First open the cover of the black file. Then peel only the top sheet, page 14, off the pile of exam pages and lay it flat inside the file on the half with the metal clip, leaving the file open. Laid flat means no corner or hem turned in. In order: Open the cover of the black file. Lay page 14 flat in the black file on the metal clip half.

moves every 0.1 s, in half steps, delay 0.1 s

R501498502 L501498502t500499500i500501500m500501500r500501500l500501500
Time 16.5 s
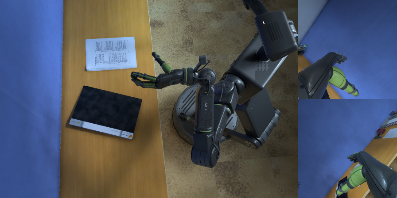C572 R581727462436510424424501564096t515488623i521606624m504606625r487607622l472604602e669787496 L512700344421510561562514577096t515512623i521394624m504394625r487393622l472396602e571736270

L501494515501506502500t500489501i500512501m500512500r500512500l500509505
L500486536500514506500t500487501i500515501r500512500l500508504
L499480556500522511500t500486501i500513500m500512500r500512500
R501500502 L498476569500528517500t500487500i500512500m500512500r500512500l501511503
L495476572501530521500t500488500i500512500m500512500r500512500l500513502
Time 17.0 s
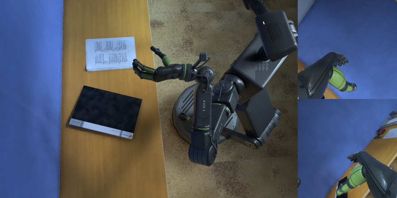C572 R581726462436510424424501565096t515488623i521606624m504606625r487607622l472604602e668787496 L512696356431504572572519567067t515494625i521413625m504410625r488410622l473410609e567735272

L493480567502530523500t500488500i500512500m500512500r500512500l500512500
L492486554503528526500t500489500i500512500m500512500r500512500
L492492541506526528500t500490500i500512500m500512500r500512500l500509499
L494496530507520525500t500491500i500512500m500512500r500512500l500512500e415620553
L495498515508512521500t500490500i500505500m500512500r500512500l500512500e412634575
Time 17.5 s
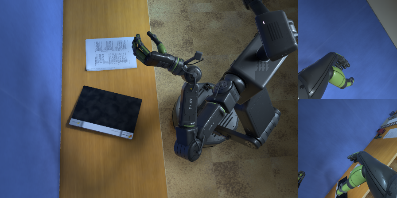C572 R581727462436510424424501564096t515488623i521606624m504606625r487607622l472604602e668787496 L511692370452488587580535549031t515477625i521433626m504430626r487430622l473429609e552752280

L495504504509508518500t500490500i500505500m500506500r500505500l500505500
L496504500508506516500t500496500m500504500r500504500l500503500
L494508496510506522500i500501500l500502500
L492514490513506529500t500495498i500504499m500503499
L481530477511500530500t500498500i500502500m500501500
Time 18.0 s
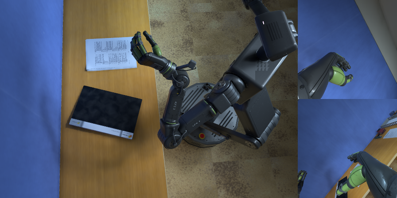C572 R581727462436510424424501564096t515488623i521606624m504606625r487607622l472604602e668787496 L508694369462471588574546548015t515469624i521438625m504439625r487438622l473436609e544782296

L474546465507490530500t500495499i500503499m500501499
L476564451501478525500t500501500i500499500m500499500
L479576444495472521500t500501500
L484582440492470518500
L487586441494470517500
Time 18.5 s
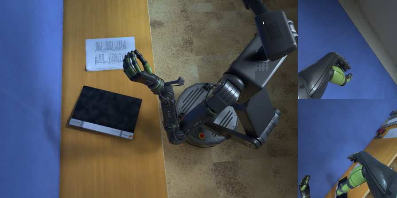C572 R581727462436510424424501564096t515488623i521606624m504606625r487607622l472604602e668787496 L501712355452463580551562560013t515467624i521439625m504438625r487438622l473436609e561811302

L491588446490472514500
L495590453485474512500
L501586457482474509500
L502582459481472505500
L505576462477474500500
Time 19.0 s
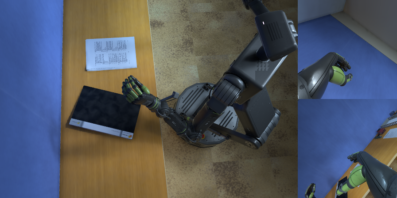C572 R581727462436510424424501564096t515488623i521606624m504606625r487607622l472604602e668787496 L499737341435468569527575560014t515467624i521439625m504438625r487438622l473436609e585826306

L507574466473476497500
L510574469473476495500
L512576470473478491500
L519578470472482487500
L526580467471484485500
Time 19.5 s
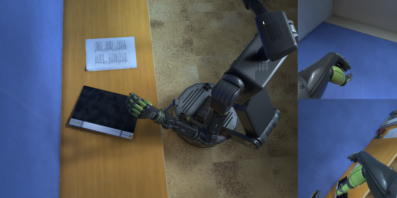C572 R581727462436510424424501564096t515488623i521606624m504606625r487607622l472604602e668787496 L502759331420490559522587544014t515467624i521439625m504438625r487438622l473436609e606826302

L533578467470486483500
L535570468470488483500
L537562467470490483500e582460474
L539558467470490481500e578456476
L539556467470490481500e575452477
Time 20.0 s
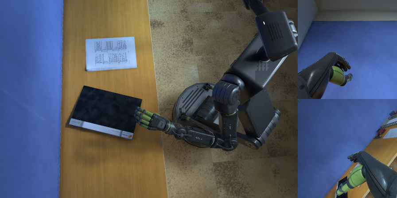C572 R582726462436510424424501564096t515488623i521606624m504606625r487607622l472604602e668787496 L511780321414520547533592521014t515467624i521439625m504438625r487438622l473436609e630817294

L540554468469490484500
L541556468469492484500
L541560468470492481500
L539566467468490482500
L539574467469490484500
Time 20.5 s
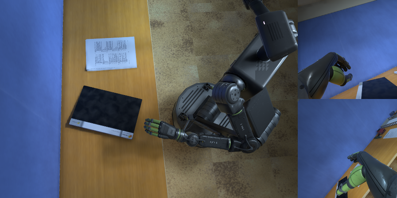C572 R582726462436510424424501564096t515488623i521606624m504606625r487607622l472604602e668787496 L523798311416545529546588497014t515467624i521439625m504438625r487438622l473436609e648804292

L528582473476494487500
L515586482486496490500
L497582492492498495500e496522518
L484576502e480528509
L475564507
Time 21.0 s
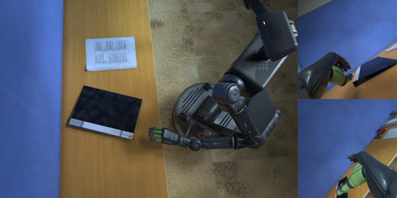C572 R582726462436510424424501565096t515488623i521606624m504606625r487607622l472604602e668787496 L526821307418554519553584487014t515467624i521439625m504438625r487438622l473436609e650807299

L471552508
L479532508
hold
L498500501
L498498501
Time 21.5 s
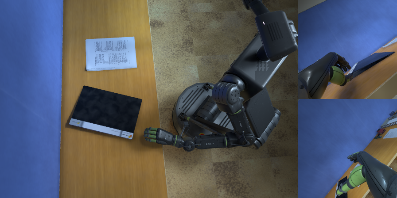C572 R582726462436510424424501564096t515488623i521606624m504606625r487607622l472604602e668787496 L522828308418554519553584487014t515467624i521439625m504438625r487438622l473436609e646812301

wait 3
L498498501
hold
hold
L480506503
L458516507
L443520508
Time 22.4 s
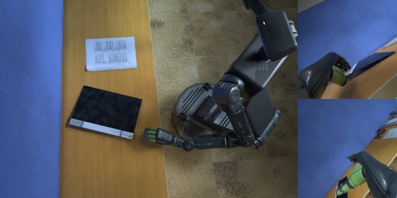C572 R582726462436510424424501564096t515488623i521606624m504606625r487607622l472604602e668787496 L518829308418554519553584487014t515467624i521439625m504438625r487438622l473436609e642815299

L441518509
L448514510
L459508509
L465502509
L469500507
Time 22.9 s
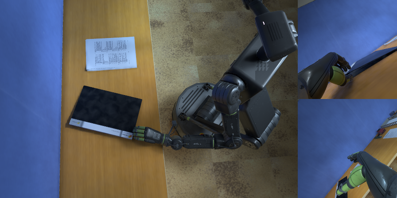C572 R582727462436510424424501564096t515488623i521606624m504606625r487607622l472604602e668787496 L505833310418554519553584487014t515467624i521439625m504438625r487438622l473436609e629820298

L470500507
L475502507
L485506506
L495508504
L503506503500498500500
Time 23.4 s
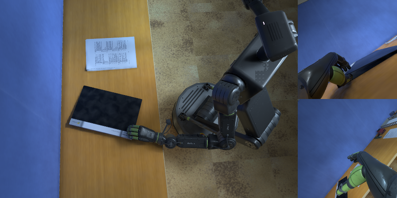C572 R581727462436510424424501564096t515488623i521606624m504606625r487607622l472604602e668787496 L498835312418554519553584487013t515466624i521439625m504438625r487438622l473436609e624822298

L507504506500494500500t500502501
L511502513500492500500t500504501
L515500518500490500500t500505502
L518500521500486500500t500506502
L519500523500484500500
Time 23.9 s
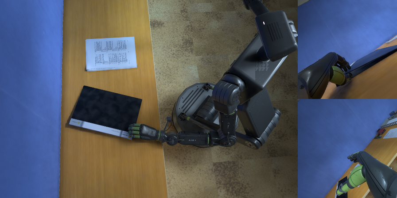C572 R582727462436510424424501564096t515488623i521606624m504606625r487607622l472604602e668787496 L501835315417554514553584491011t515465624i521439625m504438625r487438622l473436609e629824305

L519502523500486500500t501506501
L516502520499488498500t501507501
L512502515499490498500
L507502508500494500500
L503496503t501507501
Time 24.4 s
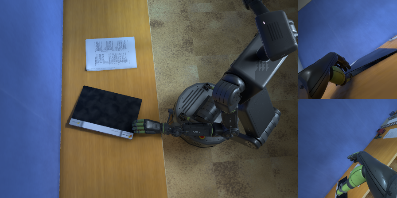C572 R582727462436510424424501564096t515488623i521606624m504606625r487607622l472604602e668787496 L505835319416554504554584497012t515466624i521439625m504438625r487438622l473436609e634827316

L503492501500498500500
L500494500t500506501
Lt500502501
Lt500500501
Lt500499500
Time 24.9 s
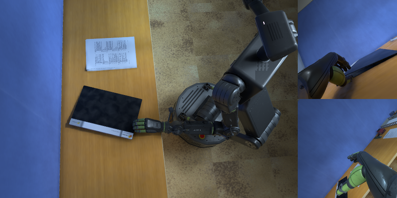C572 R582727462436510424424501564096t515488623i521606624m504606625r487607622l472604602e668787496 L506834319416554503554584498018t516471625i521439625m504438625r487438622l473436609e634827316

L500498496500502500500t499498500
L504492477501508497500t499498499
L507486455500514496500t500497499
L503484437499518496500
L495486429499520496500t500499500
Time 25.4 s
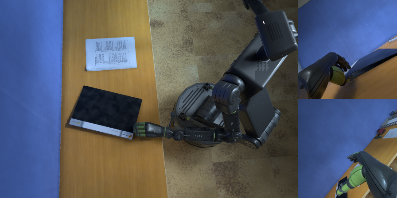C572 R582726462436510424424501564096t515488623i521606624m504606625r487607622l472604602e668787496 L507831311418556511556583492014t515468624i521439625m504438625r487438622l473436609e634820301

L482492428500518496500e471450415
L473496431501514497500e461462433
L465500440500510500500e453476453
L460502455500508500500
L455500482498506501500
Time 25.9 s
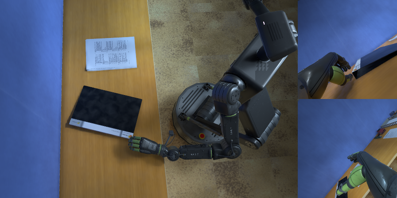C572 R582726462436510424424501564096t515488623i521606624m504606625r487607622l472604602e668787496 L499831294421558522556582485014t515468625i521439625m504438625r487438622l473436609e623810284

L454502508
L463502520500500500500
L477500523
L496498525
L510498528500496500500
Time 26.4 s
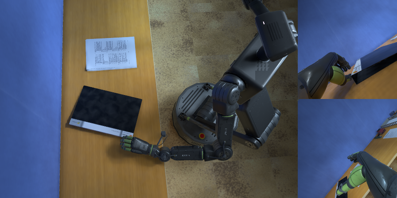C572 R581727462436510424424501564096t515488623i521606624m504606625r487607622l472604602e668787496 L491831298421557523555582484014t515468625i521439625m504438625r487438622l473436609e615812284

L519500529500492500500
L524498530498490501500
L524498530498488501500
L524498530500488500500
L523498528500488500500
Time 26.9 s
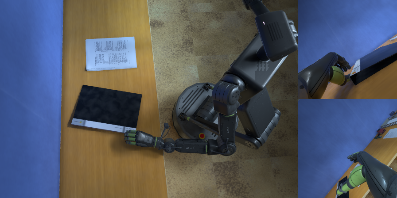C572 R582727462436510424424501564096t515488623i521606624m504606625r487607622l472604602e668787496 L497831306420557515556582489014t515468625i521439625m504438625r487438622l473436609e623817291

L520498527500488500500
L513498517
hold
L500500500
hold
hold
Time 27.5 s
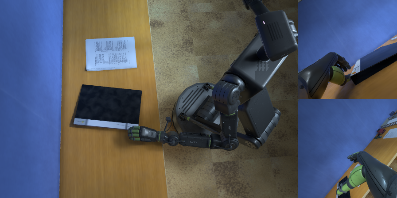C572 R582726462436510424424501564096t515488623i521606624m504606625r487607622l472604602e668787496 L500831309419557510557582492014t515468625i521439625m504438625r487438622l473436609e627819296

hold
L520500491501496502500
L539500486500494506500
L549498499500496506500
L547498517501498504500
L541502532
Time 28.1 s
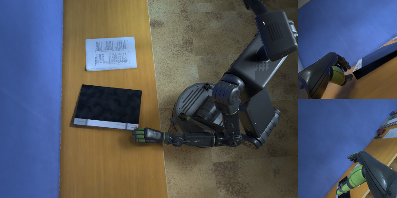C572 R582726462436510424424501564096t515488623i521606624m504606625r487607622l472604602e668787496 L508831308417555508554584494014t515468625i521439625m504438625r487438622l473436609e637820304

L533504543
L518506549
L502506551
L485506542
L475504530
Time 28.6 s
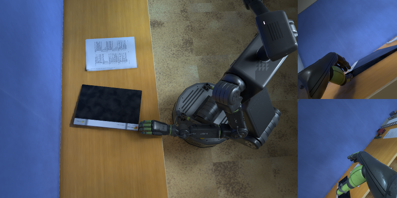C572 R582727462436510424424501564096t515488623i521606624m504606625r487607622l472604602e668787496 L514833320416554508554584495014t515468625i521439625m504438625r487438622l473436609e641822314

L468504518
L467502508
L469502503
L475500501504500499500
L484500497516500498500
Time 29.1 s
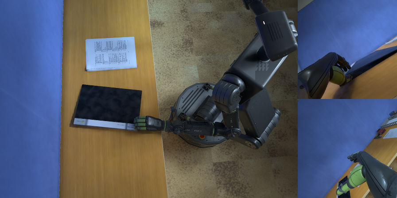C572 R582727462436510424424501564096t515488623i521606624m504606625r487607622l472604602e668787496 L506834324417554508554584495014t515468625i521439625m504438625r487438622l473436609e633826313

L494498496531500497500
L500494494537500497500
L500494494537498497500
L500492494537498497500
L500490494536500500500t501498499
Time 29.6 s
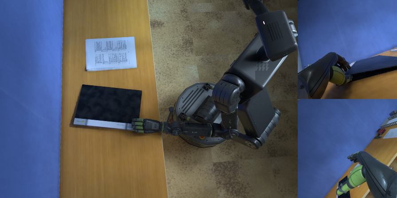C572 R582727462436510424424501564096t515488623i521606624m504606625r487607622l472604602e668787496 L504833323418552524556580520016t514470625i521439625m504438625r488437622l473436609e632826312

L498488494536500500500t501497499
L498488494538500499500t501496499r500502499
L498488494537498501500t502495499
L500488494537496501500
L500486494537498503500t502495499r500503499
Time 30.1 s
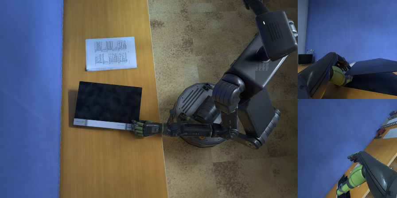C572 R582727462436510424424501564096t515488623i521606624m504606625r487607622l472604602e668787496 L504830322417540540556569547016t514470625i521439625m504438625r487436622l473436609e632827314

L499486492537498503500t502495499
L497486492537498501500
L497486492536498500500t502496499r500503499
L497484491535500498500
L496484489537502497500r500503500
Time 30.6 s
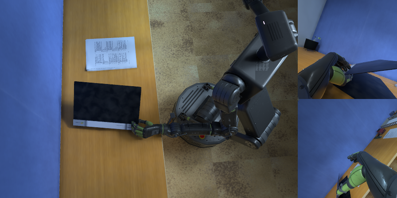C572 R582727462436510424424501564096t515488623i521606624m504606625r487607622l472604602e668787496 L504825320416522550554548569014t515467624i521439625m504438625r487437621l473436609e631827316

L497482486537502497500
L497478486537500497500t501497500r501503500
L497472486537498497500
L497468486535496498500
L499464485535494498500t501498500
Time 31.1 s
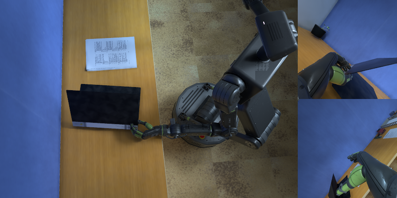C572 R582727462436510424424501564096t515488623i521606624m504606625r487607622l472604602e668787496 L503819316417505555555520581013t515466624i521439625m504438625r488439622l473436609e631828316

L499466485532496499500t501499500r500501499
L499478492519498499500
Lr499499500
Lt500501500
Lr500498500
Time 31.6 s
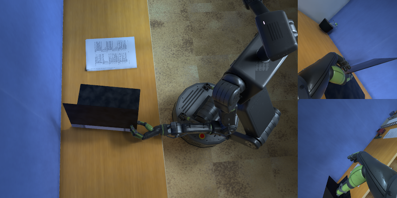C572 R582727462436510424424501564096t515488623i521606624m504606625r487607622l472604602e668787496 L503813314415496553553504585012t516466624i521439625m504438625r487440621l473436609e630829318

L499496498501498497500t499507500i500494500m500495500r500493500l500494500
L496478489504498494500t499519500i500482500m500487500r500484500l500486501
L492456479509500488500t499523500i500480500m500482500r500479500l500482501e482498475
L488440468512498481500t500518499i500484500m500486500l501487500e470496458
L489434457514496476500i500493500m500490500r500492500l500492499e458492445
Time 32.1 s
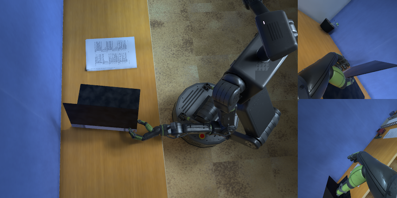C572 R582727462436510424424501564096t515488623i521606624m504606625r487607622l472604602e668787496 L502806310415500552552496585050t515487625i521420625m504423625r487420621l472419610e626828314

L488438451513496472500t501503500l500495499e449484431
L489446442512496468500t500500501
L490462433509492467500
L491484429505490466500t500499500
L494508426501488468500
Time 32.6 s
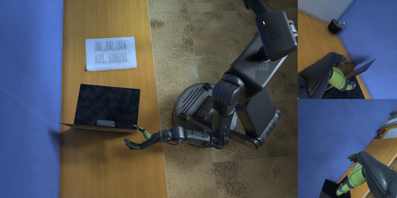C572 R581726462436510424424501564096t515488623i521606624m504606625r487607622l472604602e668787496 L499794294414519548543473586060t515491625i521416625m504416625r487416621l473413609e613820293

L498526424499488468500
L499540428495490470500e493466458
L499548434494494472500
L499552445493498475500
L499554458492502477500
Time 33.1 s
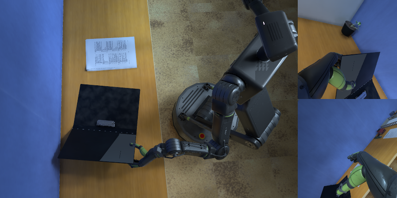C572 R581727462436510424424501564096t515488623i521606624m504606625r487607622l472604602e668787496 L498805274420543541526465590060t515491624i521416625m504416625r487416621l473413609e610812283

R501500502 L498556471492506479500
L495558476491506480500
L496558478491506482500e496482484
L499558481494508483500
L508544482495506487500
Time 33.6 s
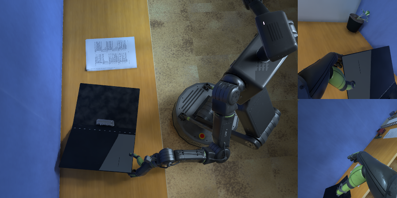C572 R581727461436510424424501564096t515488623i521606624m504606625r487607622l472604602e669787496 L497822266432561541525467591060t515491624i521416625m504416625r487416621l473413609e609808279

L515526482495502491500
L524512485
L530500489
L533496492500500500500
L533496496
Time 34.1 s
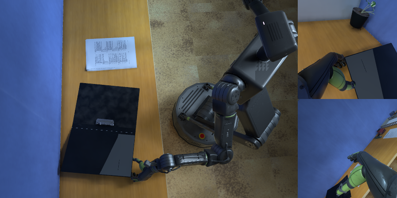C572 R582727461436510424424501564096t515488623i521606624m504606625r487607622l472604602e669787496 L503828261436565541525467591060t515491624i521416625m504416625r487416621l473413609e615807279

L532494505500502500500
L529490515497504499500
L526470525489510500500
L522448532483516500500
L521436539478522499500e514486493
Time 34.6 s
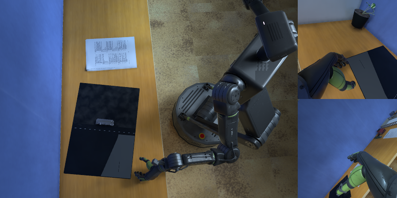C572 R582727461436510424424501564096t515488623i521606624m504606625r487607622l472604602e669787496 L512823265438567541530472591060t515491624i521416625m504416625r487416621l473413609e622805279

L519430540478524498500e504492494
L515436535480522499500e497496497
L509450531483518500500e491502499
L505472519491510499500e492504501
hold
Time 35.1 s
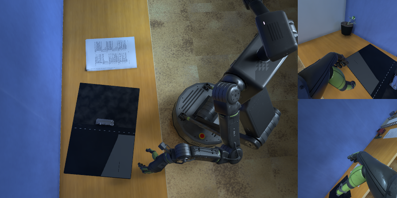C572 R582727461436510424424501564096t515488623i521606624m504606625r487607622l472604602e668787496 L516808273446575538546489588060t515491624i521416625m504416625r487416621l473413609e622805278

hold
hold
Lt511513500i500494500m500487500r500488500l501492498
Li500487499r500488499l500489496
Lt511512499i501487499m500487500r499488499l498491496
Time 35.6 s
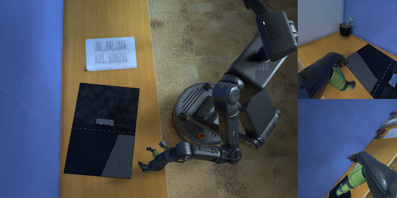C572 R582727461436510424424501564096t515488623i521606624m504606625r487607622l472604602e669787496 L516808274447576538547488588073t521498625i521412625m504408625r487409622l473407608e622805278

Lt511506499i502488498m500487499r498488498l497496498
Lt511503499i502488497m500487498r498488497
Lt511501498i502488496m500487497r499488497
Lt511500498i501488496m500487497r499488496l498496498
Lt510500498i501488495m500487496r499488495
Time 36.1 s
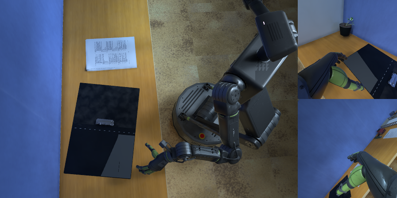C572 R582727461436510424424501564096t515488623i521606624m504606625r487607622l472604602e669787496 L516808274447575539547488588096t539507623i524391621m504387623r485389618l471404607e622805278

Lt507500498i501488494m500488495r499488495
Lt506499499i501489494m500489496r499489494l499496498
Lt504500499i501489493m500492497r499489493
Lt505500499i501490493m501494498r499489493l499496498
Lt508499497i501492494m501495498l499496498
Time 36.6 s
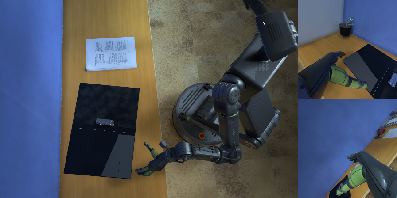C572 R582727461436510424424501564096t515488623i521606624m504606625r487607622l472604602e669787496 L516808274447575538547488588096t550507620i525372611m504369617r484370608l470403606e622805278

Lt510499496i501493494m500496498r500495496l499496498
Lt509500496i500495495m500496498r500495496l499496498
L501496502t505502497i500496495m500496498l499496498
Lt504502498i500495495m500497499r500497498l499496498
Li501494494m500497499r500497498l499496498
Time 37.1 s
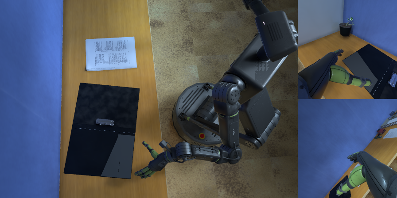C572 R582727461436510424424501564096t515488623i521606624m504606625r487607622l472604602e669787496 L517807274447575538547488588096t563507615i526362602m504362614r483360602l469398604e622805278

Lt503500499m500497499l499496498
Lt504498498i501497496m500497498r499497498l499496498
L497498514496504501500t505497498i500497497m500498499r499497497l499496497
L494498536492512501500i500497496l499496497
L492500558488520502500t503499499i500498498
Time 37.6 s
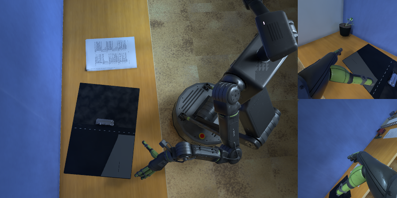C572 R582727461436510424424501564096t515488623i521606624m504606625r487607622l472604602e669787496 L516807276447576538549490587096t569506613i527355596m504358612r482355598l467393601e622805278

L487500575484524504500t503500499i500501501
L486500584482528504500t503501498i500501501l499496497
L487500588481530505500t506499497i500498498
L486502590481530505500t507498496
L486504590481530505500t507498496l499497497e473496491
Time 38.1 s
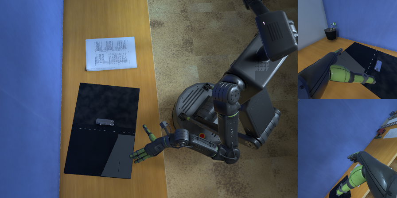C572 R582727461436510424424501564096t515488623i521606624m504606625r487607622l472604602e669787496 L513808297454580538569506572096t575505610i527355595m504357612r482355597l466390598e618806278

L486506590482530504500t508497494i500501501l499497497e468494488
L485506593482530504500t507498495e459496492
L486508595482528504500t506499496i500502503e449496493
L486510597482528504500t504500497
L485510599481530505500t506499495
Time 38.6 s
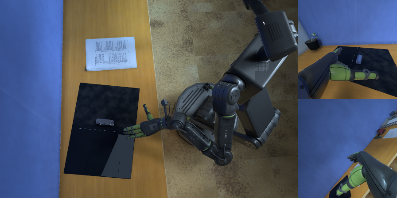C572 R582727461436510424424501564096t515488623i521606624m504606625r487607622l472604602e668787496 L510811323461585535586520548096t587502602i527355596m504357612r482355597l466389598e605805276

L486510601481530505500t507497493i500499498
L486514601482528502500t507497494e412488505
L485516604484528502500t505498495i500497496e405484509
L485516604484526504500t504499496e401484519
L486516601484524504500t505498495
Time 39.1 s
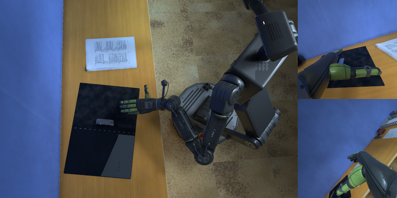C572 R581727462436510424424501565096t515488623i521606624m504606625r487607622l472604602e669787496 L506815351466590529594529518096t596499593i527355596m504357612r482355597l466389598e580802279

L488516600486524503500t504498496l499497497
L488516600486522503500t505496494l498497497
L487520598488520502500t507495490l498496497
L488522596488520502500t509494487l499496497
L490526593490518502500t509494486l499496497
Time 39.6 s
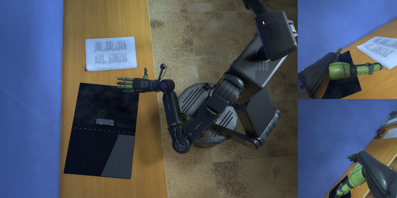C572 R581727462436510424424501565096t515488623i521606624m504606625r487607622l472604602e668787496 L502821378469592522594533495096t606493583i527354594m504357612r482355597l465386595e560805296

L491530593490518502500t508494487l499497497
L493534590490518502500t506495489l499497497
L492536588492518501500t504495490l499497497
L492540588492516501500t503495491l499497496
L491544586492516503500t503496493l499497496
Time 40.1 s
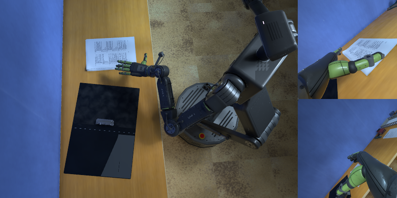C572 R581727462436510424424501565096t515488623i521606624m504606625r487607622l472604602e669787496 L498830402470594517591533476096t617484563i527354594m504357612r482355597l463380590e554814318

L492546584494516502500t502497495l499497496
L493544579494514502500t502497494l499497496
L494540570494512502500t502497494
L497534556496510501500t501498494l499497496
L499522537t501497494e497500531
